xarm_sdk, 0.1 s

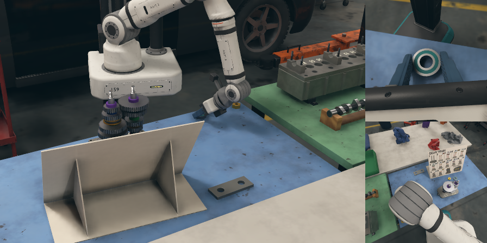R 253 268 16, -61 -42 -67, -57 82 0, 44. Base. Camera 1887 -135 902, -86 18 -48, 19 98 2
arm.set_servo_cartesian([252.6, 267.6, 16.0, -179.8, -47.9, -145.6])
arm.set_gripper_position(339)
base.move(0.0, 0.0, 0.0)

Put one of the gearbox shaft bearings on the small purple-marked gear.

arm.set_servo_cartesian([252.9, 268.1, 20.5, -179.9, -47.9, -145.6])
arm.set_gripper_position(222)
